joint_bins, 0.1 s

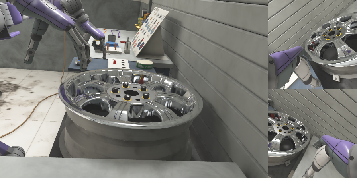R joints 147 85 -73 128 91 -93 43, 418 -311 1043, 0 0 -100, 100 0 0, 96, tips 15 -12 123, 21 106 124, 4 106 125, -13 107 122. L joints 140 68 -91 133 72 -74 57, 472 184 933, 1 0 -100, -98 20 -1, 51, tips 15 -2 124, 15 -92 126, 6 -44 74, -10 -40 66. Torso joints 290. Base. Camera 525 -830 1197, 12 92 -37, 99 -9 10

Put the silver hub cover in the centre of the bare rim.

128 128 128 128 128 128 128 255 128 128 128 128 128 128 128 128 128 128 128 128 127 142 130 133 132 130 115 135 128 128 128 128 128 128 128 128 128 128 128 128 128 128 128 128
